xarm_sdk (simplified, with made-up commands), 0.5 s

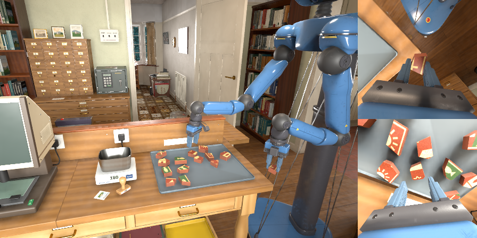R 625 -27 83, 9 -7 -99, 62 79 0, 55. L 267 248 96, 0 0 -100, -77 64 0, 34. Base. Camera 716 1112 642, -1 -94 -34, -100 1 0
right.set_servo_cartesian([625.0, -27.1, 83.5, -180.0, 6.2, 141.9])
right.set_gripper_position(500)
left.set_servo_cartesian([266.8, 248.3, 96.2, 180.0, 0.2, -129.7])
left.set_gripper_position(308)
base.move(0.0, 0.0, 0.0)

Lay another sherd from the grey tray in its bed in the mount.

right.set_servo_cartesian([625.3, -31.3, 67.8, -179.8, 0.0, 149.5])
left.set_servo_cartesian([266.9, 248.3, 96.2, 180.0, 0.2, -129.7])
left.set_gripper_position(221)
base.move(-0.1, -0.1, 0.0)
